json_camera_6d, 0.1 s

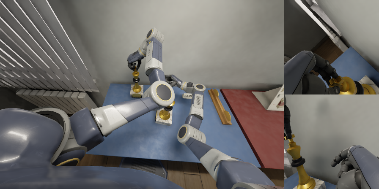R 150 -84 701, -87 25 44, -15 -96 24, 39, tips 15 9 124, 15 84 125, 7 43 74, -10 40 66, -21 39 60. L -47 -178 644, 0 59 80, 98 16 -11, 7, tips 15 -34 125, 24 -57 125, 6 -54 125, -10 -41 65, -21 -39 58. Base. Head 16 53. Camera 1474, 0 -59 -81
{"right": {"position": [0.150, -0.084, 0.701], "rotation": [-0.476, -0.138, -0.868, -0.153, -0.959, 0.237], "gripper": 0.039, "thumb": [0.015, 0.009, 0.124], "index": [0.015, 0.084, 0.125], "middle": [0.007, 0.043, 0.074], "ring": [-0.010, 0.040, 0.066], "little": [-0.021, 0.039, 0.060]}, "left": {"position": [-0.047, -0.178, 0.644], "rotation": [0.194, -0.789, 0.583, 0.981, 0.157, -0.115], "gripper": 0.007, "thumb": [0.015, -0.034, 0.125], "index": [0.024, -0.057, 0.125], "middle": [0.006, -0.054, 0.125], "ring": [-0.010, -0.041, 0.065], "little": [-0.021, -0.039, 0.058]}, "base": [0.000, 0.000, 0.000], "head": [0.271, 0.934]}

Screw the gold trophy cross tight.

{"right": {"position": [0.150, -0.084, 0.701], "rotation": [-0.477, -0.139, -0.868, -0.154, -0.959, 0.237], "gripper": 0.039, "thumb": [0.015, 0.009, 0.124], "index": [0.015, 0.084, 0.125], "middle": [0.007, 0.043, 0.074], "ring": [-0.010, 0.040, 0.066], "little": [-0.021, 0.039, 0.059]}, "left": {"position": [-0.048, -0.178, 0.645], "rotation": [0.300, -0.767, 0.568, 0.954, 0.242, -0.177], "gripper": 0.000, "thumb": [0.020, -0.074, 0.103], "index": [0.020, -0.037, 0.116], "middle": [0.004, -0.035, 0.113], "ring": [-0.010, -0.041, 0.062], "little": [-0.020, -0.039, 0.056]}, "base": [0.000, 0.000, 0.000], "head": [0.271, 0.933]}
